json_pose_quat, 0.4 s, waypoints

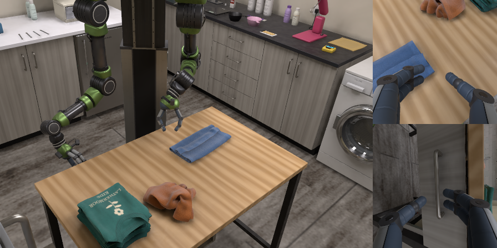R 403 -267 740, 50 75 -44, 31 31 90, 30, tips 0 -24 146, 12 23 147, -12 23 147. L 340 142 932, 57 4 -82, 7 -100 0, 39, tips 0 29 146, 12 -27 146, -12 -27 147. Base. Camera 1674 122 1851, -83 6 -56, 4 100 5
{"right": {"position": [0.403, -0.267, 0.740], "rotation": [0.133, 0.282, 0.799, 0.514], "gripper": 0.030, "thumb": [0.000, -0.024, 0.146], "index": [0.012, 0.023, 0.147], "middle": [-0.012, 0.023, 0.147]}, "left": {"position": [0.340, 0.142, 0.932], "rotation": [0.010, -0.953, -0.032, -0.302], "gripper": 0.039, "thumb": [0.000, 0.029, 0.146], "index": [0.012, -0.027, 0.146], "middle": [-0.012, -0.027, 0.147]}, "base": [0.000, 0.000, 0.000]}

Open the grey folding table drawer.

{"right": {"position": [0.425, -0.233, 0.727], "rotation": [0.135, 0.284, 0.774, 0.550], "gripper": 0.031, "thumb": [0.000, -0.025, 0.146], "index": [0.012, 0.024, 0.147]}, "left": {"middle": [-0.012, -0.027, 0.146]}}
